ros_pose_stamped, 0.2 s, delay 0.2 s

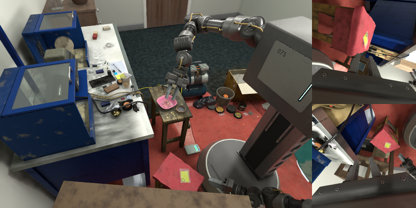R 429 -313 783, 48 37 -80, -88 20 -44, 31. L 319 61 443, 58 -73 -37, 23 -29 93, 24. Camera 744 327 1456, -24 -66 -72, -94 34 0
right_pose: {position: {x: 0.4292, y: -0.3130, z: 0.7828}, orientation: {x: -0.633, y: 0.705, z: -0.025, w: 0.318}}
right_gripper: {position: 0.0305}
left_pose: {position: {x: 0.3187, y: 0.0611, z: 0.4426}, orientation: {x: 0.782, y: 0.273, z: 0.183, w: 0.529}}
left_gripper: {position: 0.0236}

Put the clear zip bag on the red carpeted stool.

right_pose: {position: {x: 0.4294, y: -0.3132, z: 0.7826}, orientation: {x: -0.633, y: 0.706, z: -0.025, w: 0.318}}
left_pose: {position: {x: 0.3175, y: 0.0634, z: 0.4455}, orientation: {x: 0.781, y: 0.273, z: 0.184, w: 0.530}}
